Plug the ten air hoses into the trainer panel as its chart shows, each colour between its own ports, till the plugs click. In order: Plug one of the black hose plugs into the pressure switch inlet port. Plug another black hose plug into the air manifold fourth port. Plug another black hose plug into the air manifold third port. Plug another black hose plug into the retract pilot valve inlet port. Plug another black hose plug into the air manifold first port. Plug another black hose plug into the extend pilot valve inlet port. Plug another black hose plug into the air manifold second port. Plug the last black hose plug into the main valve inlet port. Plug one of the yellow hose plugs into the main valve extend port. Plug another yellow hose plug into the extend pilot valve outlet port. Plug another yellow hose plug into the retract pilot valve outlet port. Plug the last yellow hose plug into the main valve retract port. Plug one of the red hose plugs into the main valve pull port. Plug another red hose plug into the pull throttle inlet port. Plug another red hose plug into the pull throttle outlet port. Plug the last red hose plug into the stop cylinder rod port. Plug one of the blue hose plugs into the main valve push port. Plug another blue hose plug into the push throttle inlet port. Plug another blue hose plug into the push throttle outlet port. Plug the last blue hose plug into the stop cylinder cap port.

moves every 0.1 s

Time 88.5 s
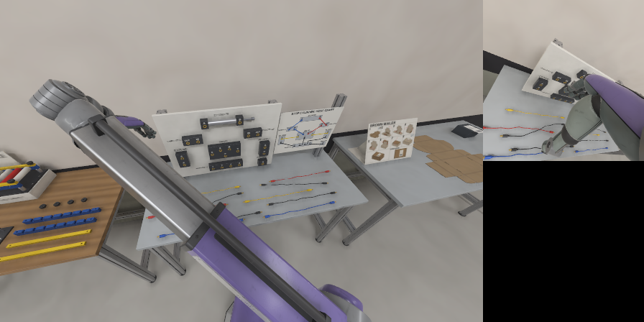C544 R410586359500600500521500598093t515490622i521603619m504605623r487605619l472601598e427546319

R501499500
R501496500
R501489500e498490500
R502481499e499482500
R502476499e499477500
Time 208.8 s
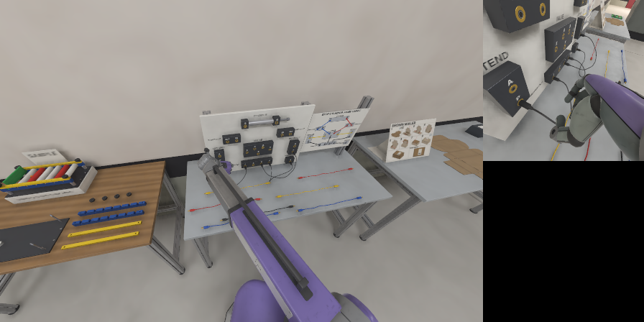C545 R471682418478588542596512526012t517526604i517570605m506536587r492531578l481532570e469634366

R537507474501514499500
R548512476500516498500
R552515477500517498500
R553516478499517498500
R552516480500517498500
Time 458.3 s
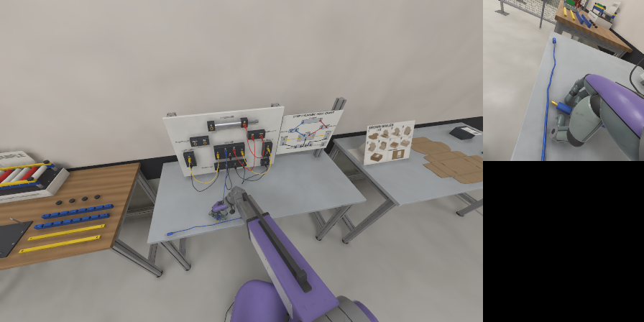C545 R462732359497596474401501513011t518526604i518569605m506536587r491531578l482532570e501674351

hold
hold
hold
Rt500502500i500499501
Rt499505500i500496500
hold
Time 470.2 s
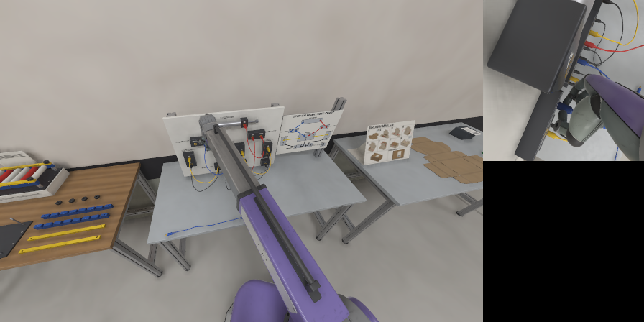C543 R444650443428565526569571514000t517535604i519561605m507533570r492529565l482531557e472601399

Rt501499500r500500499l501500500
Rt500498500i500500499l501500500
Rt500495499i500504500m500500501r500500501l500500501
R502497499t500491500i499509501m500501508r499501507l500500506
R505495496t500492500m500502509r499501506l500499507
R509492493t500496500m500502509l500501507
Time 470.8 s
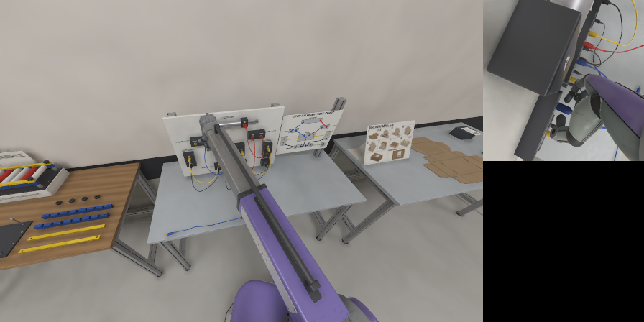C543 R445649442428565526569571514009t517527604i518569605m507533577r492530570l482530561e472600399

R513489489i499501500m500502508r500501503l500501504
R517486485m500502507r500501503l500501503
R520485476r500501503
R522485467r500501503l500501502
R519487464m499500502r500501503l500501502
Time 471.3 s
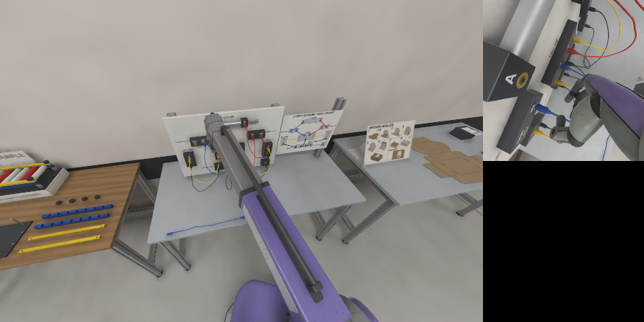C543 R454643431428565526569571514012t517526604i517570605m507536586r492531575l482531566e480596390

R514491468r500500503l500501505
R507495480
hold
hold
R501499500
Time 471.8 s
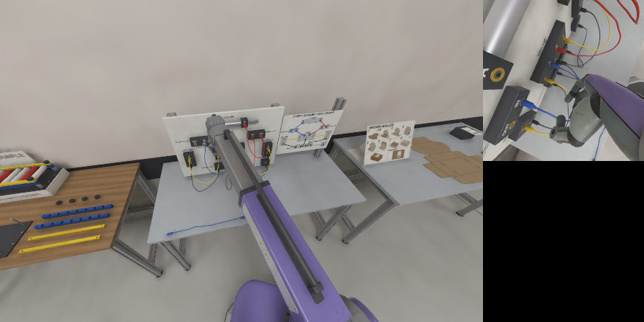C543 R456641425428565526569571514012t517526604i517570605m506536587r492531578l482532570e483594382

hold
hold
R507500490500501500500
R515502481501502499500
R528509477501506496500
R538517478502511493500
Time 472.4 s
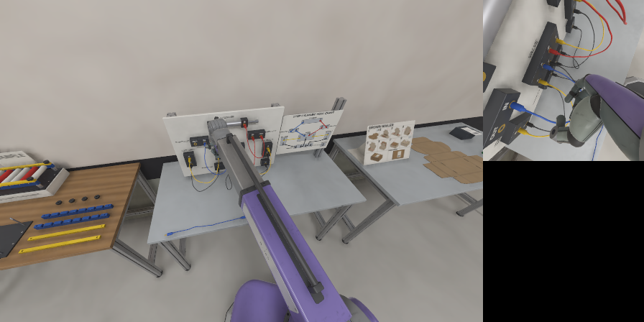C543 R461643420431566529571569512012t517526604i517570605m506536587r492531578l482532570e487595376

R545523480501514492500
R549525480501515491500
R551526482501515490500
R551527483500515490500
R550528483500515490500
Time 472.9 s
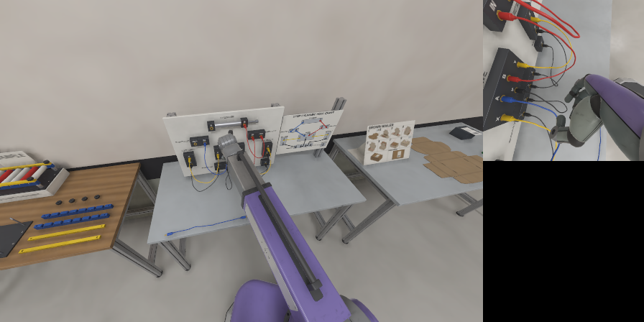C545 R481658404449574544581558496012t517526604i517570605m506536587r492531578l482532570e493609357

R549527483499516490500
R550527484499516490500
R550527485498516490500
R550528485498515490500
R550528485497515490500
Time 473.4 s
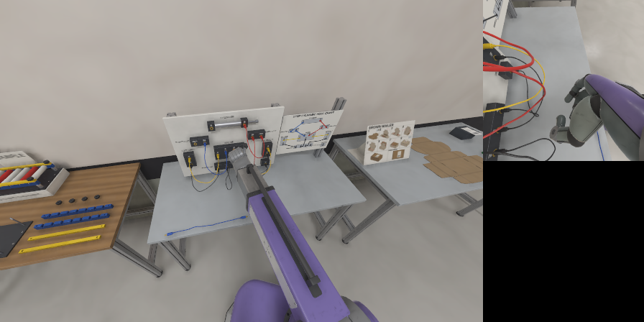C545 R506672397474581553586545474012t517526604i517570605m506536587r492531578l482532570e503621351

R551528485497516491500
R550528485496516491500
R550529486496516491500
R550528486495516491500
R551528486495516491500
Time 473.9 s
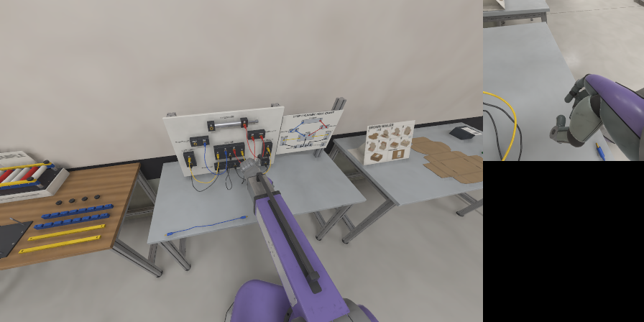C545 R531686390499586551581530451012t517526604i517570605m506536587r492531578l482532570e513634351

R551528486494515491500
R550529487494515492500
R550529487494516492500
R551529487494516492500
R551528487493516493500
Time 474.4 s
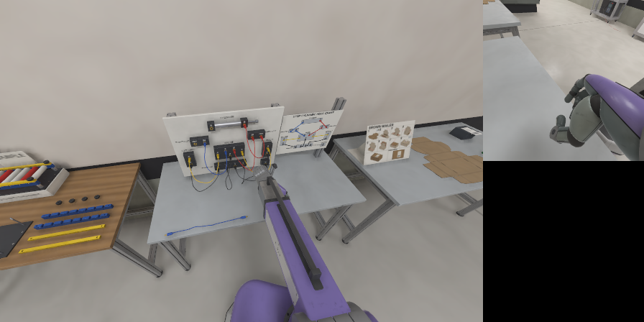C545 R556700384523589540569514429012t517526604i517570605m506536587r492531578l482532570e527648357

R550528488493515493500
R548527488493514494500
R542524489494512495500
R534519491496509497500
R520511495
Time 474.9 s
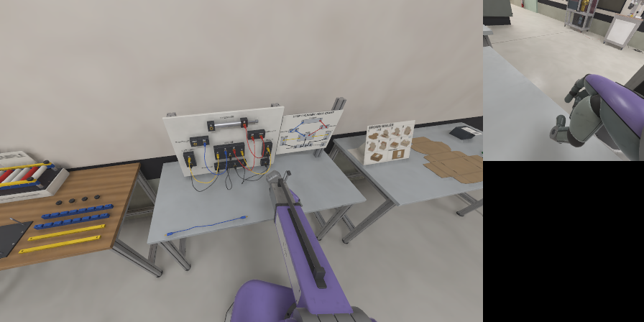C545 R578713378538589525553501415012t517526604i517570605m506536587r492531578l482532570e542661363

R509504497
hold
hold
hold
B499502500
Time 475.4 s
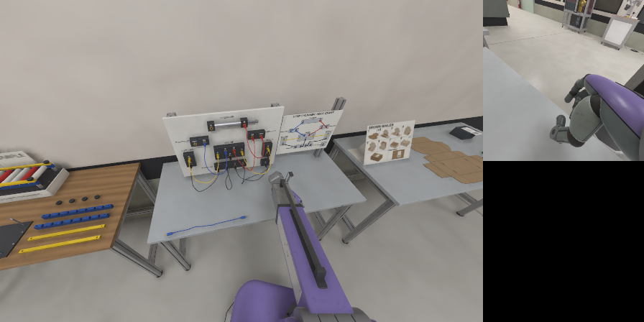C545 R580714377538589524552501415012t517526604i517570605m506536587r492531578l482532570e543662363

B496508500
B493516500
B489524500
B485532500
B482540500
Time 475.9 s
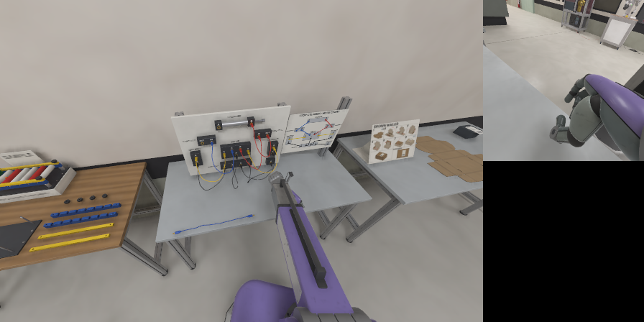C543 R580709383538589524552501415012t517526604i517570605m506536587r492531578l482532570e546658370

B479545500
B477550500
B476553500
B474556500
B474557500
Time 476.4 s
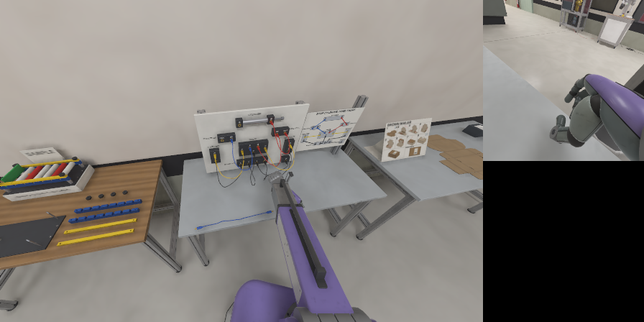C544 R579718382538589524552501415012t517526604i517570605m506536587r492531578l482532570e546666368

B474557500
B475555500
B476553500
B478547500
B481542499
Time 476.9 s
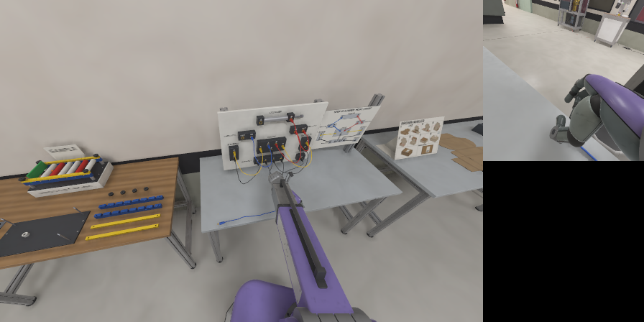C544 R578713382539589524552501414012t517526604i517570605m506536587r492531578l482532570e544662368

B484535500
B487528500
B491520500
B495511500
hold
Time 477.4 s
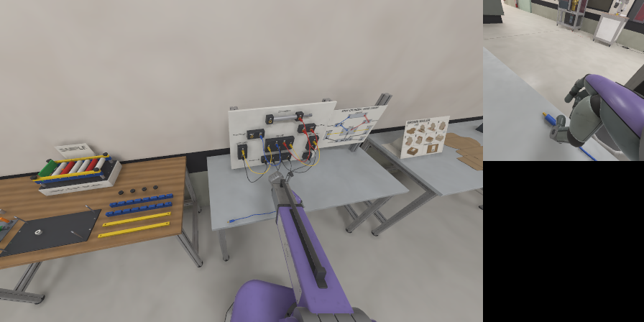C544 R586712381539589524552501414012t517526604i517570605m506536587r492531578l482532570e550661367

hold
hold
hold
R500502499
R501507499500501500500
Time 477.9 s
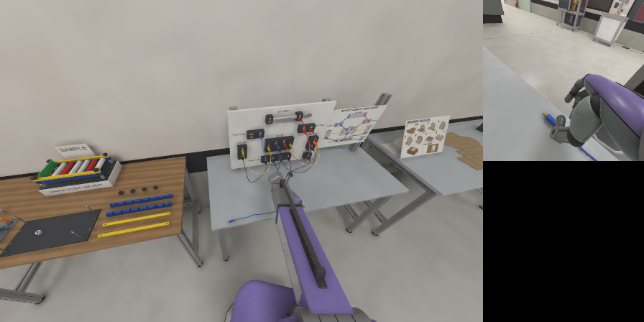C544 R585713381539589524552501414012t517526604i517570605m506536587r492531578l482532570e549661367

R501516499
R501523499500501500500
R501524499499501500500
R501519499
R500511499500501500500
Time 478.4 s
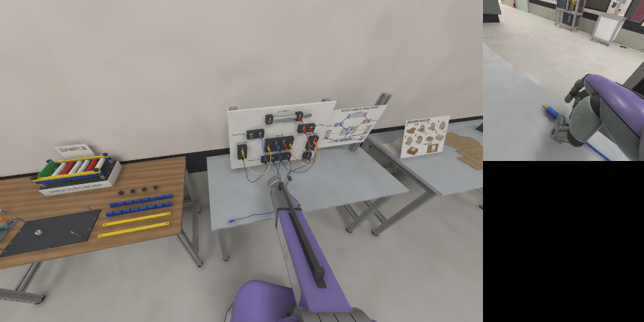C544 R586722381539589522550500414012t517526604i517570605m506536587r492531578l482532570e549670368

R500504499
hold
hold
R508504504
R515509507500499500500
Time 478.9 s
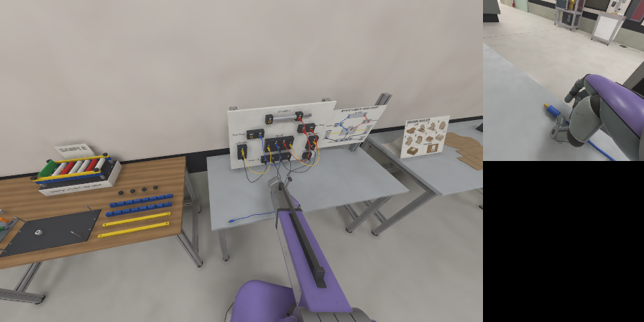C544 R587724382539589523550500413012t517526604i517570605m506536587r492531578l482532570e550671369

R514513507
R508513504
R503510501
R501508500
R501505499
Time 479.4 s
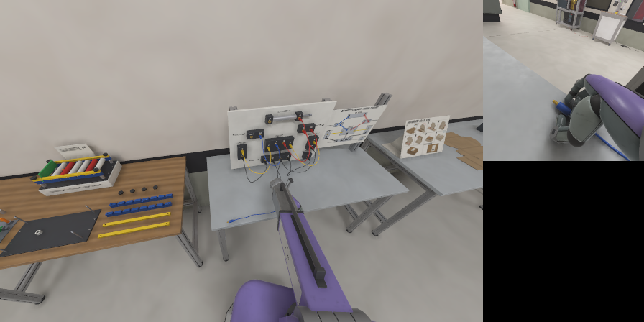C544 R590730383540589523550500414012t517526604i517570605m506536587r492531578l482532570e553676371

R500503499
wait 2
Rt500502500i499499501
Rt500505501i500496501
Rt500505500
Ri500496500
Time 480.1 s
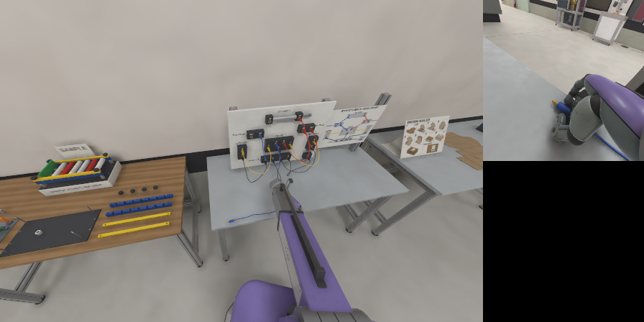C544 R590730383540589523550500414007t518530604i518566605m506536587r492531578l482532570e553677371

Rt500502500i501496500
Ri501496500
R501501500t500502500i501496500
Rt500503500i500496499
Ri500496499
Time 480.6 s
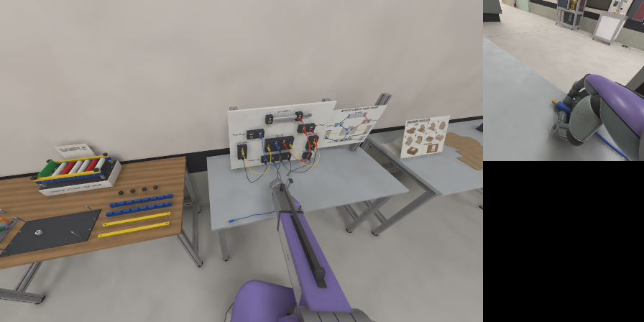C544 R590730383539589523550500414001t518533603i519561604m506536587r492531578l482532570e553677371

Rt500501500i500498499
Rt500506497i501493496m501499497r500499497l501500498
Rt500511494i502489493m501498496r500499496l502499496
Rt501512494i503488492m500498496r500499496
Rt501511495i503488493m500498496r500499496l502499496
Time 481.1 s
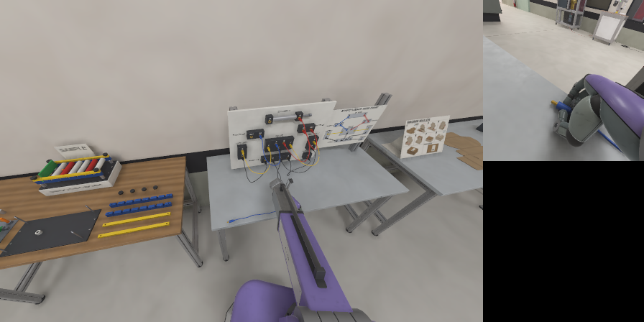C544 R590730383539589523550500414000t518535602i519559603m507534583r492530575l483531567e553677371

Rt500506498i501492496m500498496r500499496l501499496
Rt500507497i502491496m500499496r500499496l501499496
Rt500508496i502489494m500499496r500499496l501499496
Rt501510495i503488493m500499496r500499496l501500497
R501497500t501512494i503486491m500499496r500499496
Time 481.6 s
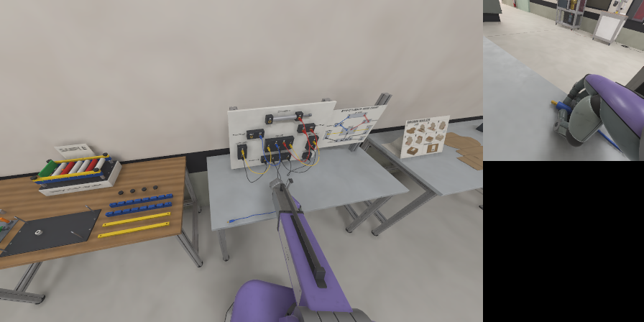C544 R590730383539589523550500414000t518536603i519559604m507532577r492529570l484530560e553677371

R501490500t501511494m500499496r500499496l500501498
R498479500500498500500t501509495i503488493m500500496r500499496
R492469500501496500500t501505497i502492496r500500496l500501498
R482462501501493500500t500503498i501494497m500500497
R469459504501490501500m500501497
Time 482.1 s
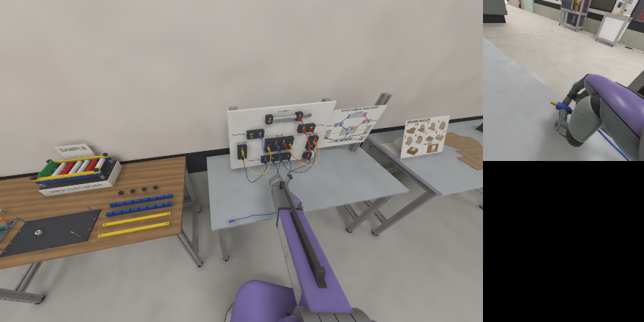C544 R587720384538589525555500416000t518536603i519560605m507532572r492528565l483531557e550667369

R459461506501489501500t500505497i501491495r500501498
R453463507501488501500t501506496i502490494
R451466508501488500500t501508496i502489493r499501498
R450467508501488500500t502509495i503488492
R449468508501488501500t501510494i503487491
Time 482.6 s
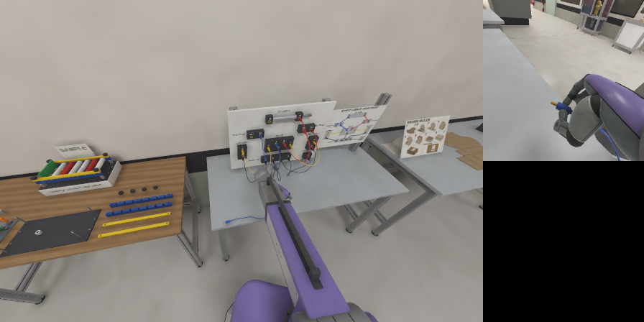C544 R564702388532589533570502429000t517536603i519559604m507533570r492529564l483531556e530652364

R450469508501488501500t501511494i503486491
R449469508501488501500
R449470508501488501500t502511494
R449470508501488502500
R449470509501488502500
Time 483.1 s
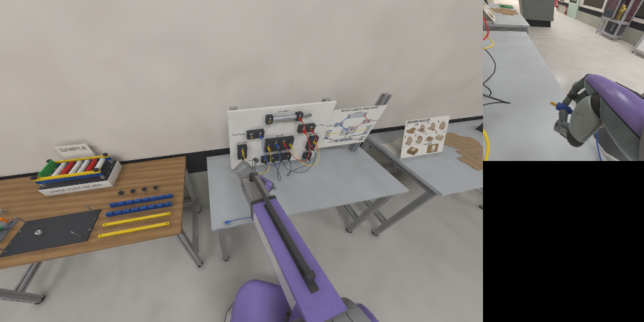C544 R538687392523589540583504444000t517536603i519559604m507533570r492529564l483531556e510639361

R449471509501488501500
R448470509501488501500
R449471509501488501500
R449470509501488502500
R450470510501488502500
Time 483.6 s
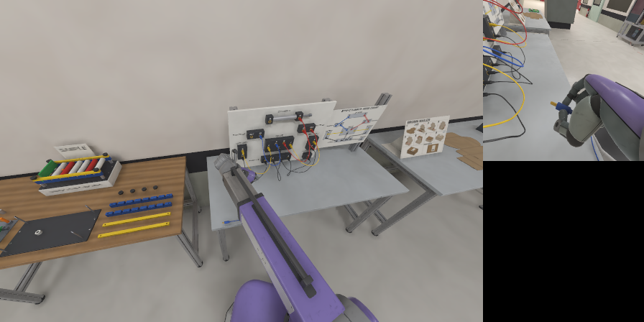C544 R512672397513589544592506462000t517536603i519559604m507533570r492529564l483531556e490627360

R451469511501488502500
R452468513501488501500
R453467515501488501500
R455466519501488502500
R460465524501488502500
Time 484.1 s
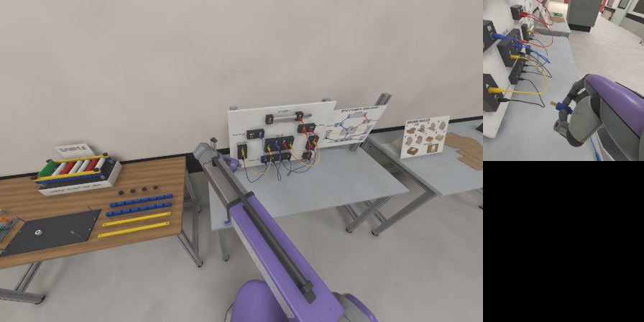C544 R488657404502589547598508481000t517536603i519559604m507533570r492529564l483531556e473613362

R476466530501487502500
R501472536501487501500
R528482537501488502500
R546493532501488502500
R556501528501488502500
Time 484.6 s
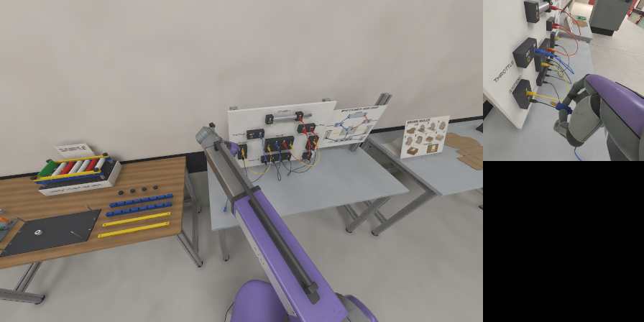C544 R490646421490588546599510502000t517536604i519559604m507533570r492529564l483531556e479603372

R559504525501488501500
R560506526501488501500
R558506528501488501500
R551506531501489501500
R537506533501490501500
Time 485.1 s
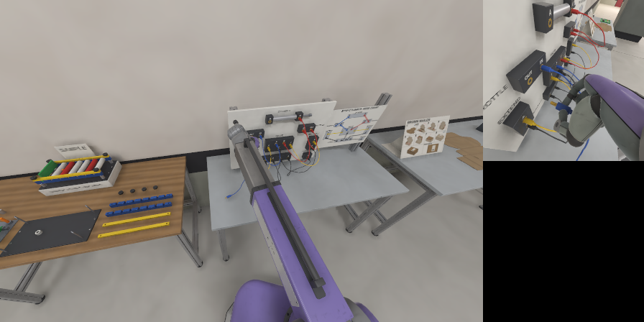C544 R515649435479588543597512522000t517536604i519559604m507533570r492529564l483531556e507605380

R522506531501493501500
R510505526501496500500
R503503517501498500500
Rt503510494i502489493
Rt502505497i501493496r500500498
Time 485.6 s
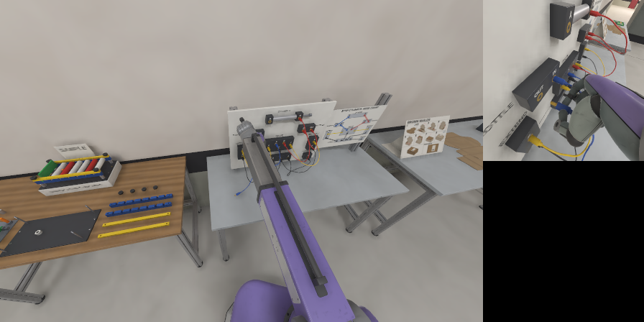C544 R520651446476588542595513529000t518536603i520559604m507533570r492529564l483531556e513607389

Rt502504498i500494497
R501499499t501504497
hold
Ri501493496
hold
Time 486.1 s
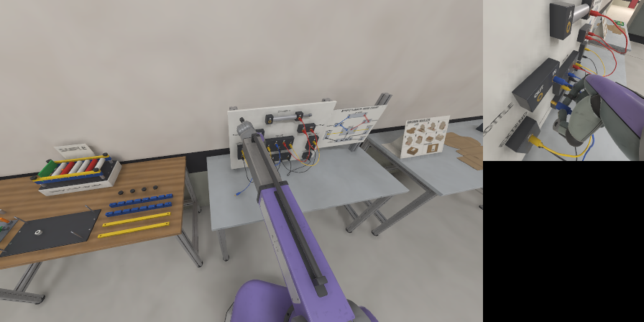C544 R520651446476587542595513529000t519536603i519560605m507533570r492529564l483531556e513607389

R501498500500499500500
R499498507499496498500
R498498512498495497500
R498498511499496497500
R499498507
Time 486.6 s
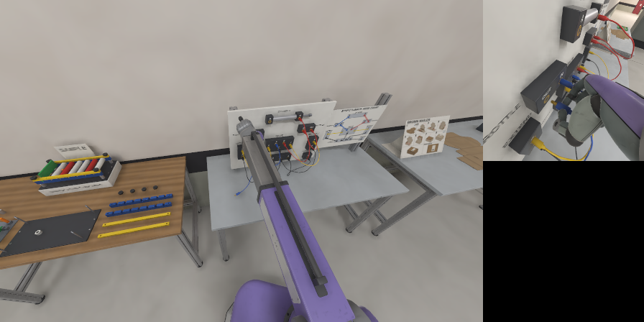C544 R519651450476589539594510534000t519536603i519560605m507533570r492529564l483531556e513607393

R499498504
R500499503
R500499503
R500498502
R500498502
